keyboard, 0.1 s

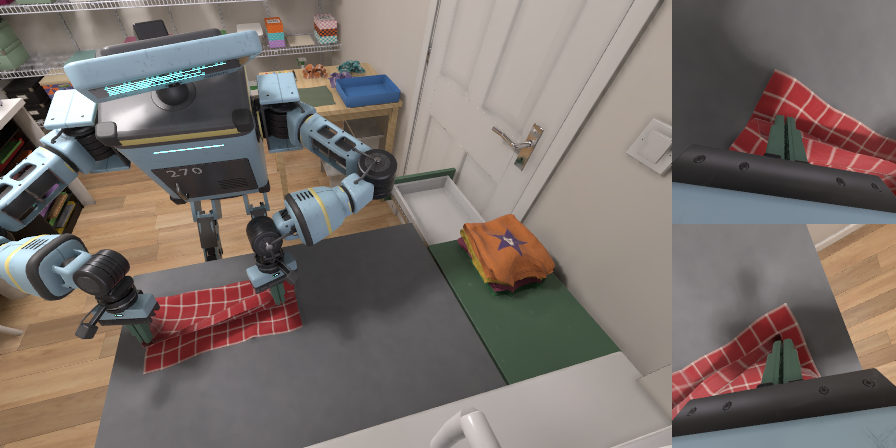R -452 721 312, 6 98 -21, -100 6 -2, 2. L -148 727 417, 6 98 -19, -84 -6 -54, 2. Base. Camera 1553, 0 73 69, 100 0 0

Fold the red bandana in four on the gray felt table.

R> d2 f5 s7 k1 l1 x2 L> d2 f5 s7 k1
